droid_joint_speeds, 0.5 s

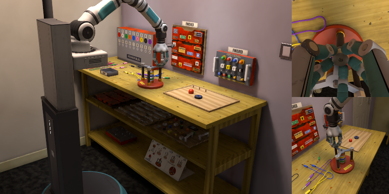R joints -11 51 78 0 50 160, 687 128 155, 0 0 -100, -85 -52 0, 26, tips 0 -21 146, 19 -10 146, 13 16 146, -7 19 146, -20 -5 146. Torso joints 837. Base. Camera -574 -1649 704, 51 79 -35, 84 -54 1

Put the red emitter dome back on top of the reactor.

[0.00, 0.00, 0.00, 0.00, 0.00, 0.00, 0.76, 0.000, -0.012, 0.001, 0.015, 0.000, 0.001, 0.008, 0.014, 0.002, -0.016, 0.009, 0.001, -0.010, -0.005, 0.000, 0.000, 0.000, 0.000, 0.000]
